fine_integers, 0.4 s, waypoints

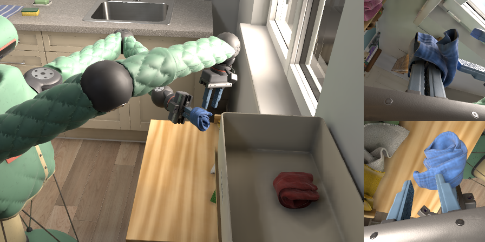R 682 334 258, -15 -19 -97, -59 -77 24, 34. L 649 292 217, 81 -58 5, 19 34 92, 3. Camera 897 -751 933, -23 79 -56, 96 29 3
68169,33406,25827,27505,-9389,-1148,3418,64907,29243,21688,12070,9545,4447,331

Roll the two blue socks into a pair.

68574,34005,27867,27477,-9401,-1171,4548,64904,29178,21699,11455,10161,3495,0
